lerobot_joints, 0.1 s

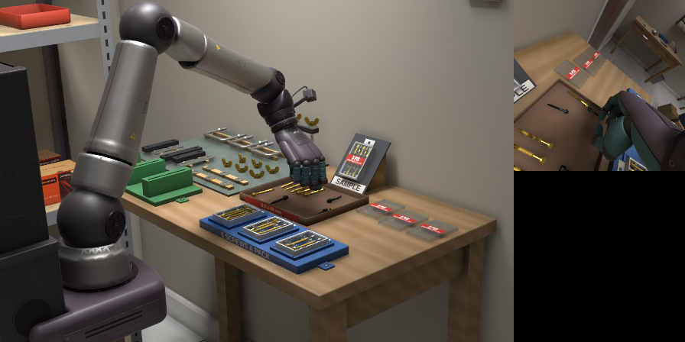R joints -18 33 -9 85 -28 69 112, 571 11 54, 3 10 -99, 1 -99 -10, 1, tips 18 35 106, 18 59 108, 6 43 74, -10 40 66, -22 39 59. Torso joints 483. Base. Camera -537 -1192 653, 60 74 -32, 77 -64 -4
{"j1.pos": -18.1, "j2.pos": 32.5, "j3.pos": -9.1, "j4.pos": 85.4, "j5.pos": -28.0, "j6.pos": 68.6, "j7.pos": 112.2, "grip.pos": 1, "thumb_x.pos": 17.7, "thumb_y.pos": 34.9, "thumb_z.pos": 105.9, "index_x.pos": 18.2, "index_y.pos": 58.9, "index_z.pos": 108.1, "middle_x.pos": 6.0, "middle_y.pos": 43.0, "middle_z.pos": 73.9, "ring_x.pos": -9.6, "ring_y.pos": 39.9, "ring_z.pos": 65.9, "little_x.pos": -21.7, "little_y.pos": 39.4, "little_z.pos": 59.5, "t1.pos": 482.6, "forward.pos": 0.0, "left.pos": 0.0, "turn_left.pos": 0.0}

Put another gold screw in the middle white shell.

{"j1.pos": -19.4, "j2.pos": 41.4, "j3.pos": -7.5, "j4.pos": 71.4, "j5.pos": -25.4, "j6.pos": 75.0, "j7.pos": 111.0, "grip.pos": 1, "thumb_x.pos": 17.7, "thumb_y.pos": 34.9, "thumb_z.pos": 105.9, "index_x.pos": 18.4, "index_y.pos": 58.8, "index_z.pos": 107.9, "middle_x.pos": 6.0, "middle_y.pos": 43.2, "middle_z.pos": 73.7, "ring_x.pos": -9.6, "ring_y.pos": 40.5, "ring_z.pos": 65.0, "little_x.pos": -21.5, "little_y.pos": 39.5, "little_z.pos": 59.5, "t1.pos": 482.6, "forward.pos": -0.1, "left.pos": 0.2, "turn_left.pos": 0.0}
